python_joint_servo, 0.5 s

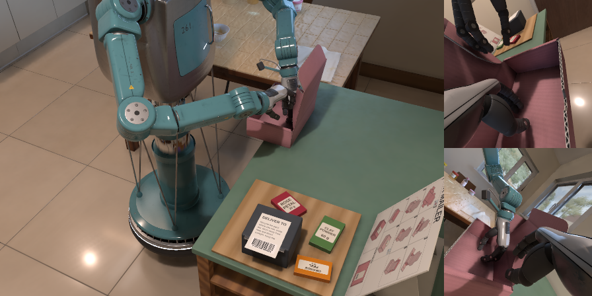R joints 46 45 -63 105 88 -28 -36, 459 -59 926, 17 42 -89, 33 83 46, 33, tips 15 24 125, 21 70 126, 4 74 126. L joints 56 31 -81 99 42 -55 26, 440 57 819, -8 8 -99, -69 71 11, 22, tips 16 -28 124, 21 -66 125, 5 -65 125. Torso joints 344. Base. Camera 832 -1138 1780, -36 66 -66, 89 46 -2
right.servo_j([0.809, 0.787, -1.093, 1.826, 1.529, -0.496, -0.628])
right.gripper.move(0.033)
right.move_thumb(0.015, 0.024, 0.125)
right.move_index(0.021, 0.070, 0.126)
right.move_middle(0.004, 0.074, 0.126)
left.servo_j([0.971, 0.542, -1.406, 1.728, 0.733, -0.964, 0.453])
left.gripper.move(0.022)
left.move_thumb(0.016, -0.028, 0.124)
left.move_index(0.021, -0.066, 0.125)
left.move_middle(0.005, -0.065, 0.125)
torso.move(0.344)
base.move(0.000, 0.000, 0.000)

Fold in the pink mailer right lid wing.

right.servo_j([0.760, 0.982, -1.143, 1.997, 1.544, -0.381, -0.616])
right.gripper.move(0.034)
right.move_thumb(0.015, 0.023, 0.124)
right.move_middle(0.004, 0.071, 0.125)
left.servo_j([0.973, 0.543, -1.414, 1.724, 0.743, -0.983, 0.447])
left.gripper.move(0.028)
left.move_thumb(0.015, -0.029, 0.124)
left.move_index(0.022, -0.077, 0.128)
left.move_middle(0.005, -0.066, 0.125)
